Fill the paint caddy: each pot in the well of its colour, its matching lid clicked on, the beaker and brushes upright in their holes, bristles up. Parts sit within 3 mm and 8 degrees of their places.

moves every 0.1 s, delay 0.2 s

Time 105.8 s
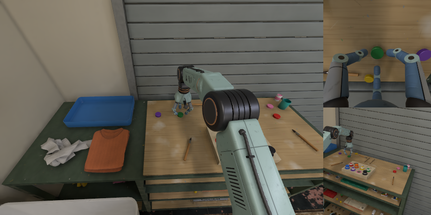C543 R526644390501600500411501546050t500467646i528517646m472516646e538560307

R500509500t500504500i496497500m504498500
R500503500t500504500m504498500
Rt500501500i499499500m501499500
Rt500504499i494497498m505497498
Rt500508497i490494496m510494496
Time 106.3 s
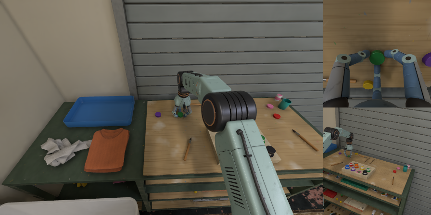C543 R526650390500600500412500547038t500473646i523513646m477513646e538562308

Rt500510497i488493495m512493495
R500499500t500511496i486492494m514492494
R502492499t500516493i480488489m519489490
R507486497i481488490
R520485489i482489490m518490491
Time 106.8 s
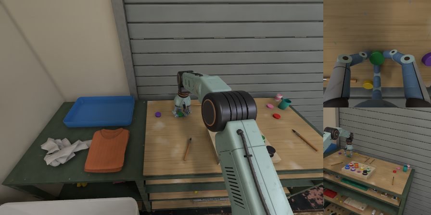C543 R526649390500600500412500547032t500475646i521512646m480511645e538562307

R533487482t500514494i483489491m517491492
R543488477
R547490475500499500500
R547491474
R548491474
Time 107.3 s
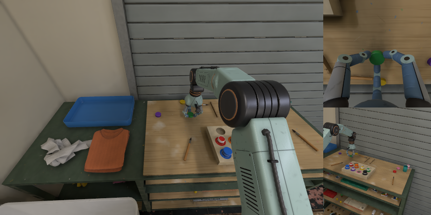C543 R542642382500600501411499546031t500476646i520512646m480511645e544550301

R548491474
R547492474m516491492
R548492474
R548491475499499499500
R548491475
